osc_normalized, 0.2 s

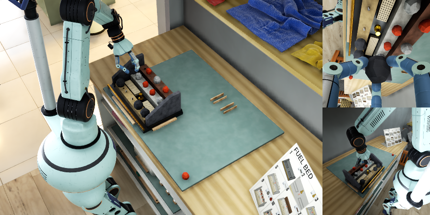R 323 172 220, 13 -39 -91, 96 -18 21, 39, tips 0 -24 147, 24 14 146, -26 15 146. Base. Camera -273 -1142 1436, 34 61 -72, 85 -53 -5

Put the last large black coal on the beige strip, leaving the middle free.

[-0.134, 0.151, -0.108, -0.006, -0.002, -0.049, 0.66, 0.000, 0.000, 0.000, 0.000, 0.000, 0.000, 0.000, 0.000, 0.000, 0.000, 0.000, 0.000]
